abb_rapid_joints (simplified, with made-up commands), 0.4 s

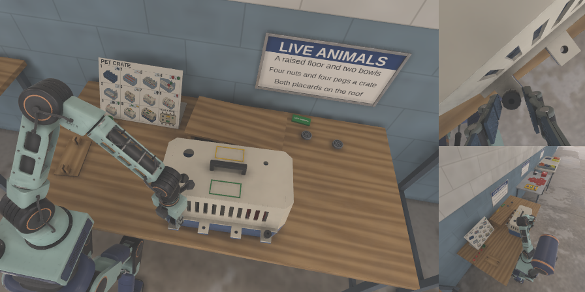R joints 25 30 -60 119 34 51 -81, 146 -389 190, 0 1 -100, -39 -92 -1, 36. Torso joints 314. Base. Camera -222 -567 1192, 58 6 -81, 17 -98 5
MoveAbsJ [24.6,30.0,-59.6,118.9,34.3,50.6,-81.1], v10, fine, tool0;
g_MoveTo 36.5;
Set_torso [314.2];
Set_base [0.0,0.0,0.0];

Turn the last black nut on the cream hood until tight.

MoveAbsJ [31.7,25.1,-49.4,119.1,26.2,47.2,-117.3], v150, fine, tool0;
g_MoveTo 17.5;
Set_base [0.0,-0.1,0.0];
